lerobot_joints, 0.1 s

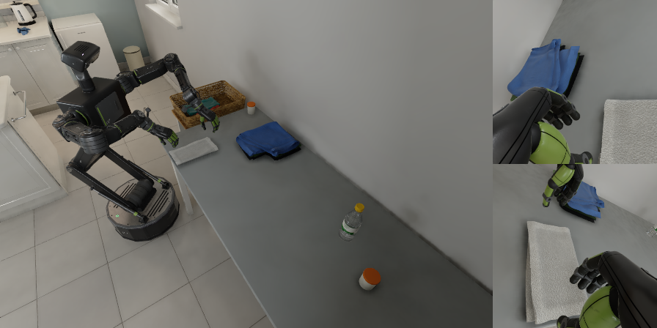R joints 104 26 -106 125 -128 70 -84, 418 4 904, 4 8 -100, 96 27 6, 48, tips 15 15 124, 21 78 125, 4 78 125, -12 78 122, -28 80 109. L joints 110 39 -119 96 70 -51 63, 584 182 903, 0 0 -100, -100 7 0, 47, tips 15 -15 125, 21 -78 125, 4 -78 125, -12 -78 121, -28 -80 109. Torso joints 344. Base. Camera 1158 -928 1811, -21 68 -70, 96 28 -2
{"right_j1.pos": 103.8, "right_j2.pos": 25.8, "right_j3.pos": -106.1, "right_j4.pos": 125.2, "right_j5.pos": -128.0, "right_j6.pos": 69.5, "right_j7.pos": -83.9, "right_grip.pos": 50, "right_thumb_x.pos": 15.2, "right_thumb_y.pos": 15.4, "right_thumb_z.pos": 124.2, "right_index_x.pos": 21.2, "right_index_y.pos": 78.2, "right_index_z.pos": 125.3, "right_middle_x.pos": 3.8, "right_middle_y.pos": 77.9, "right_middle_z.pos": 125.0, "right_ring_x.pos": -12.5, "right_ring_y.pos": 78.4, "right_ring_z.pos": 121.7, "right_little_x.pos": -27.6, "right_little_y.pos": 80.0, "right_little_z.pos": 109.2, "left_j1.pos": 110.0, "left_j2.pos": 39.5, "left_j3.pos": -119.2, "left_j4.pos": 95.6, "left_j5.pos": 70.4, "left_j6.pos": -50.7, "left_j7.pos": 63.0, "left_grip.pos": 49, "left_thumb_x.pos": 14.9, "left_thumb_y.pos": -15.4, "left_thumb_z.pos": 124.6, "left_index_x.pos": 21.0, "left_index_y.pos": -77.5, "left_index_z.pos": 125.3, "left_middle_x.pos": 3.9, "left_middle_y.pos": -78.0, "left_middle_z.pos": 125.4, "left_ring_x.pos": -12.4, "left_ring_y.pos": -78.4, "left_ring_z.pos": 121.4, "left_little_x.pos": -28.0, "left_little_y.pos": -80.4, "left_little_z.pos": 109.1, "t1.pos": 344.2, "forward.pos": 0.0, "left.pos": 0.0, "turn_left.pos": 0.0}

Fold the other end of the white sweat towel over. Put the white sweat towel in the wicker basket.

{"right_j1.pos": 103.8, "right_j2.pos": 28.4, "right_j3.pos": -107.5, "right_j4.pos": 124.8, "right_j5.pos": -128.3, "right_j6.pos": 63.9, "right_j7.pos": -91.8, "right_grip.pos": 50, "right_thumb_x.pos": 14.6, "right_thumb_y.pos": 14.8, "right_thumb_z.pos": 124.2, "right_index_x.pos": 21.2, "right_index_y.pos": 78.4, "right_index_z.pos": 125.3, "right_middle_x.pos": 3.7, "right_middle_y.pos": 78.0, "right_middle_z.pos": 125.0, "right_ring_x.pos": -12.5, "right_ring_y.pos": 78.4, "right_ring_z.pos": 121.7, "right_little_x.pos": -27.5, "right_little_y.pos": 80.2, "right_little_z.pos": 109.2, "left_j1.pos": 109.2, "left_j2.pos": 36.3, "left_j3.pos": -119.0, "left_j4.pos": 94.4, "left_j5.pos": 68.0, "left_j6.pos": -56.0, "left_j7.pos": 73.2, "left_grip.pos": 50, "left_thumb_x.pos": 14.8, "left_thumb_y.pos": -15.1, "left_thumb_z.pos": 124.6, "left_index_x.pos": 21.1, "left_index_y.pos": -77.4, "left_index_z.pos": 125.3, "left_middle_x.pos": 4.1, "left_middle_y.pos": -78.8, "left_middle_z.pos": 125.1, "left_ring_x.pos": -12.4, "left_ring_y.pos": -77.9, "left_ring_z.pos": 121.4, "left_little_x.pos": -27.9, "left_little_y.pos": -80.5, "left_little_z.pos": 109.1, "t1.pos": 344.0, "forward.pos": 0.0, "left.pos": 0.0, "turn_left.pos": 0.0}
